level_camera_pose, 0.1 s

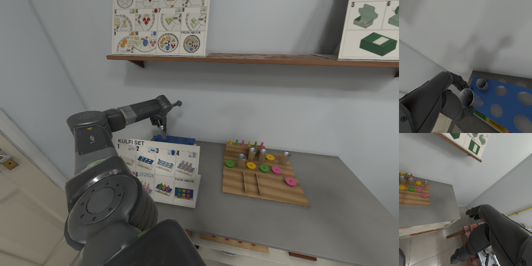R 428 77 -39, 0 100 0, 77 0 64, 96, tips 15 -12 123, 21 106 124, 4 106 125, -13 107 122, -28 104 102. L -230 458 691, 0 100 0, 64 0 -77, 38, tips 15 -19 124, 24 -73 126, 7 -72 126, -10 -42 59, -21 -41 53. Base. Head 50 35. Camera 664, 0 58 81, 100 0 0
R607519240500600500577500564096t500500500i500500500m500500500r500500500l500500500 L443614423500600500564500423038t500500500i500500500m500500500r500500500l500500500 B500500500 E500500

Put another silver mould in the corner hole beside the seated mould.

L437616424500600500570500429023t501491499i500505499m500505499r500499498l500499499
